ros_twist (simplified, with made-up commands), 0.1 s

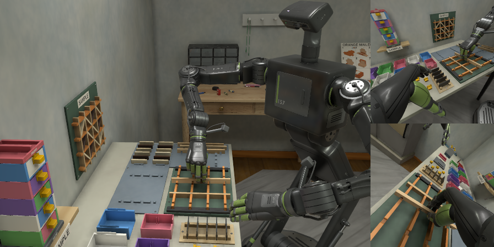R 467 -77 52, 4 4 -100, 61 79 6, 2, tips 15 37 124, 24 54 126, 5 54 125, -9 35 63, -21 40 53. L 533 272 146, -26 -46 -85, -70 70 -16, 96, tips 15 12 123, 21 -106 124, 4 -106 125, -13 -107 122, -28 -104 102. Base. Camera 1103 816 731, -50 -78 -38, -84 54 -2

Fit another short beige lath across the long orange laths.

right_twist: {linear: {x: 0.001, y: -0.011, z: 0.000}, angular: {x: 0.00, y: 0.00, z: 0.00}}
right_gripper: {position: 0.000}
right_thumb: {thumb_x: 0.000, thumb_y: 0.000, thumb_z: 0.000}
right_index: {index_x: 0.000, index_y: 0.000, index_z: 0.000}
right_middle: {middle_x: 0.000, middle_y: 0.000, middle_z: 0.000}
right_ring: {ring_x: 0.000, ring_y: 0.000, ring_z: 0.000}
right_little: {little_x: 0.000, little_y: 0.000, little_z: 0.000}
left_twist: {linear: {x: 0.000, y: 0.000, z: 0.000}, angular: {x: 0.00, y: 0.00, z: 0.00}}
left_gripper: {position: 0.096}
left_thumb: {thumb_x: 0.000, thumb_y: 0.000, thumb_z: 0.000}
left_index: {index_x: 0.000, index_y: 0.000, index_z: 0.000}
left_middle: {middle_x: 0.000, middle_y: 0.000, middle_z: 0.000}
left_ring: {ring_x: 0.000, ring_y: 0.000, ring_z: 0.000}
left_little: {little_x: 0.000, little_y: 0.000, little_z: 0.000}
cmd_vel: {linear: {x: 0.000, y: 0.000}, angular: {z: 0.00}}
